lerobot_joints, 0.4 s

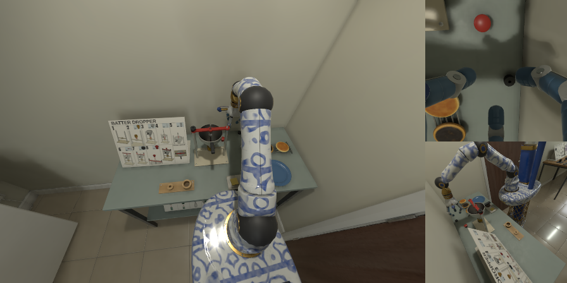R joints 11 46 -2 75 4 53 23, 640 -124 175, 12 0 -99, 78 -62 9, 46, tips 0 -31 146, 27 15 147, -27 15 147. Torso joints 587. Base. Camera 15 135 805, 61 -13 -78, -21 -98 0
{"j1.pos": 11.3, "j2.pos": 45.6, "j3.pos": -2.5, "j4.pos": 74.8, "j5.pos": 4.3, "j6.pos": 53.1, "j7.pos": 22.9, "grip.pos": 32, "thumb_x.pos": 0.0, "thumb_y.pos": -31.2, "thumb_z.pos": 146.3, "index_x.pos": 27.0, "index_y.pos": 15.2, "index_z.pos": 146.7, "middle_x.pos": -26.8, "middle_y.pos": 15.5, "middle_z.pos": 146.7, "t1.pos": 586.9, "forward.pos": 0.0, "left.pos": 0.0, "turn_left.pos": 0.0}

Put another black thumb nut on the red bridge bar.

{"j1.pos": 19.1, "j2.pos": 59.6, "j3.pos": 2.2, "j4.pos": 62.5, "j5.pos": 0.3, "j6.pos": 50.9, "j7.pos": 0.1, "grip.pos": 33, "thumb_x.pos": 0.0, "thumb_y.pos": -31.7, "thumb_z.pos": 146.3, "index_x.pos": 27.4, "index_y.pos": 15.1, "index_z.pos": 146.6, "middle_x.pos": -26.6, "middle_y.pos": 16.3, "middle_z.pos": 146.7, "t1.pos": 586.9, "forward.pos": 0.0, "left.pos": 0.0, "turn_left.pos": 0.0}
